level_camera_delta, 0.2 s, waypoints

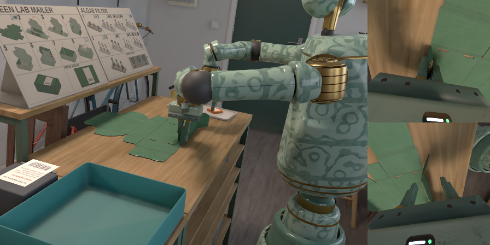R 122 381 1356, -5 99 -12, 95 1 -30, 58. L 47 458 1194, 1 100 -1, -96 1 30, 9. Base. Camera 1321, 4 32 95, 99 -11 0

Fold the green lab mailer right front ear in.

R569524497511500495501 L499500499500500500498 B500500500
